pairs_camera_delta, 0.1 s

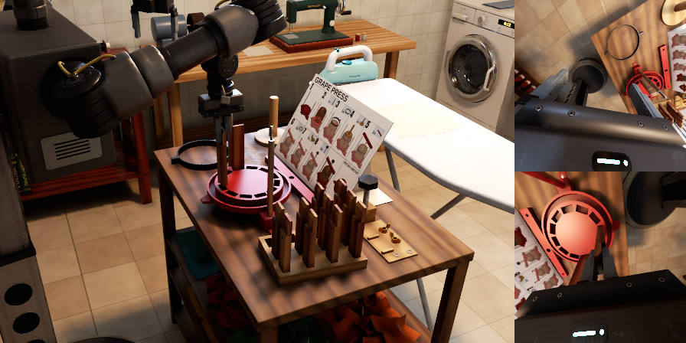R -94 -94 1468, 0 87 49, -91 20 -36, 10. L -302 -406 1629, -1 87 50, 96 15 -24, 110. Base. Camera 1681, 1 -87 -50

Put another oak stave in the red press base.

R: position x=-1 y=+6 z=+2 grip=-10 | L: position x=+0 y=+0 z=-1 | base forward=+0 left=+0 turn_left=+0.0
